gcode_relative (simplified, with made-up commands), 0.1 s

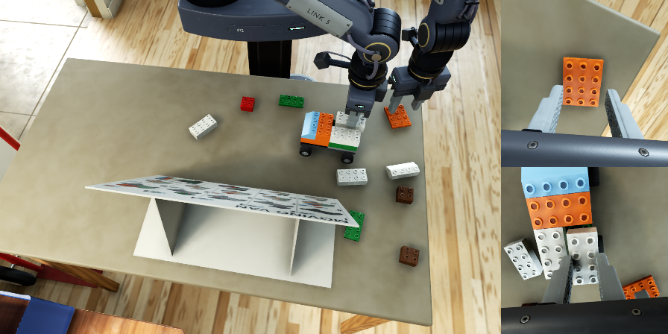R 420 171 100, 0 0 -100, -97 25 0, 25. L 358 311 46, 0 0 -100, -13 99 0, 46. Base. Camera 895 -20 773, -47 -5 -88, 0 100 -5

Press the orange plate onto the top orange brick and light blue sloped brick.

T1 G91 G1 X1.6 Y-2.8 Z-1.0 A0.0 B0.0 C0.0 S14.0
T2 G91 G1 X-0.6 Y-0.8 Z-5.0 A0.0 B0.0 C0.5 S45.6
